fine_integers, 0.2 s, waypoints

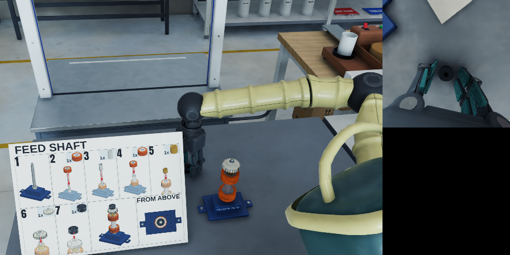R 709 -257 20, 1 0 -100, 98 18 1, 50. Base. Camera 42 306 850, 60 -51 -61, -62 -78 4
70920,-25695,2046,20038,24129,99,4973,0,0,0

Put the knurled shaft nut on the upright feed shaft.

70918,-25660,1999,20038,24129,99,1971,12,5,1
